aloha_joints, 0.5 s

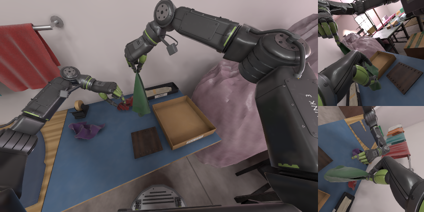R joints 111 13 -93 65 129 -62 -69, 550 73 1194, 39 15 -91, -36 93 0, 0, tips 17 41 126, 16 53 126, 7 45 63, -10 43 56, -22 41 51. L joints 62 45 -47 76 124 -86 -69, 492 176 1050, -7 -42 -91, 10 90 -42, 22, tips 15 -21 124, 15 -73 125, 6 -44 74, -10 -40 66, -21 -39 59. Torso joints 454. Base. Head -3 46. Camera 105 -3 1423, 69 -4 -72, -5 -100 0
[1.080, 0.779, -0.817, 1.332, 2.169, -1.506, -1.202, 0.23, 0.015, -0.021, 0.124, 0.015, -0.073, 0.125, 0.006, -0.044, 0.074, -0.010, -0.040, 0.066, -0.021, -0.039, 0.059, 1.931, 0.222, -1.615, 1.137, 2.255, -1.083, -1.209, 0.00, 0.017, 0.041, 0.126, 0.016, 0.053, 0.126, 0.007, 0.045, 0.063, -0.010, 0.043, 0.056, -0.022, 0.041, 0.051, 0.454, 0.000, 0.000, 0.000, -0.050, 0.804]

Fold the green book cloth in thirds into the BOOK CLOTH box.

[1.044, 0.891, -0.778, 1.413, 2.203, -1.486, -1.110, 0.23, 0.015, -0.021, 0.124, 0.015, -0.072, 0.125, 0.006, -0.044, 0.075, -0.010, -0.040, 0.066, -0.021, -0.039, 0.059, 1.930, 0.223, -1.614, 1.135, 2.256, -1.084, -1.212, 0.00, 0.018, 0.067, 0.116, 0.021, 0.028, 0.115, 0.007, 0.045, 0.063, -0.010, 0.043, 0.056, -0.021, 0.041, 0.051, 0.454, 0.000, 0.000, 0.000, -0.052, 0.804]
